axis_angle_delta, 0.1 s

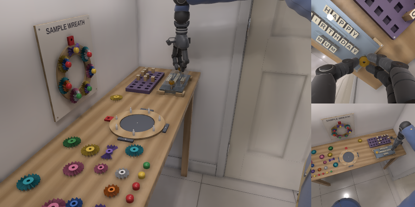R 816 -574 73, -1 -4 -100, 82 -57 1, 16, tips 0 -21 176, 15 18 177, -15 18 177. Base. Camera 218 540 478, 51 -74 -45, -83 -56 0

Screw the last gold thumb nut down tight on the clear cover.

position: 0.1 0.0 0.0; rotation: -0.03 0.00 -1.00 15.0; gripper: 0.1; thumb: 0.0 0.7 -0.2; index: 0.0 -0.6 -0.2; middle: 0.0 -0.3 -0.1
base: 0.0 0.0 0.0
